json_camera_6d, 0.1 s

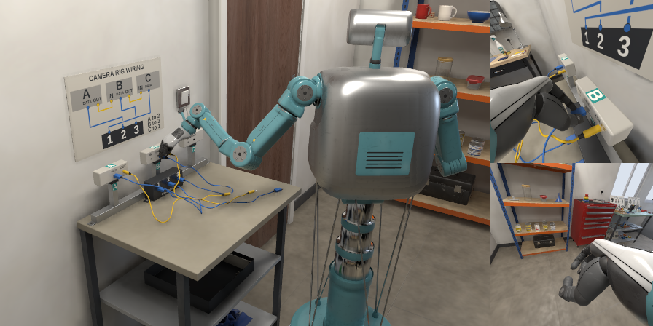R 777 -165 2069, -20 54 82, 95 -10 30, 10, tips 18 30 107, 17 65 108, 7 44 74. L -319 -30 1820, -42 71 57, 53 -33 78, 4, tips 18 -33 125, 16 -59 125, 7 -45 62. Base. Camera 860, 2 -92 -39
{"right": {"position": [0.777, -0.165, 2.069], "rotation": [-0.246, -0.837, 0.489, 0.948, -0.103, 0.301], "gripper": 0.010, "thumb": [0.018, 0.030, 0.107], "index": [0.017, 0.065, 0.108], "middle": [0.007, 0.044, 0.074]}, "left": {"position": [-0.319, -0.030, 1.820], "rotation": [-0.740, -0.629, 0.238, 0.528, -0.325, 0.785], "gripper": 0.004, "thumb": [0.018, -0.033, 0.125], "index": [0.016, -0.059, 0.125], "middle": [0.007, -0.045, 0.062]}, "base": [0.000, 0.000, 0.000]}

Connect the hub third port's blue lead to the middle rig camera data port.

{"right": {"position": [0.777, -0.165, 2.069], "rotation": [-0.246, -0.836, 0.490, 0.948, -0.103, 0.301], "gripper": 0.010, "thumb": [0.017, 0.029, 0.106], "index": [0.017, 0.064, 0.108], "middle": [0.007, 0.044, 0.073]}, "left": {"position": [-0.322, -0.032, 1.823], "rotation": [-0.751, -0.621, 0.223, 0.509, -0.331, 0.794], "gripper": 0.000, "thumb": [0.019, -0.050, 0.119], "index": [0.018, -0.043, 0.120], "middle": [0.007, -0.045, 0.063]}, "base": [0.000, 0.000, 0.000]}
